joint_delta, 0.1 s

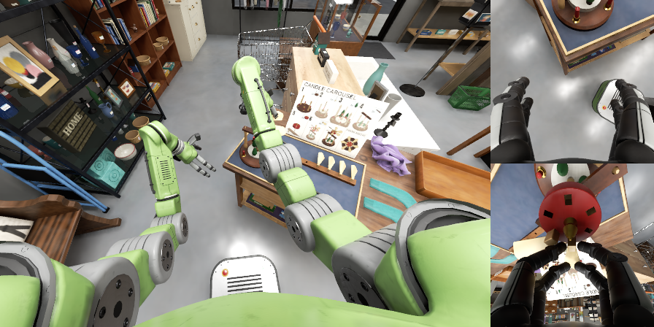R joints -14 42 34 43 91 145 102, 682 -172 257, 19 -45 -87, 94 35 2, 15, tips 18 -16 147, 18 16 147, -18 10 146, -18 -11 146. L joints 7 26 -4 106 142 155 151, 560 143 128, 19 -42 -89, -88 -47 3, 126, tips 18 74 147, 18 -74 147, -18 -74 147, -18 74 147. Torso joints 761. Base. Camera 107 -6 737, 57 -6 -82, -10 -100 0

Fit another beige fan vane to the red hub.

R500496536485474529463508t500495500i500503500m500508500r500492500 L500500500501500501500500 B500500500
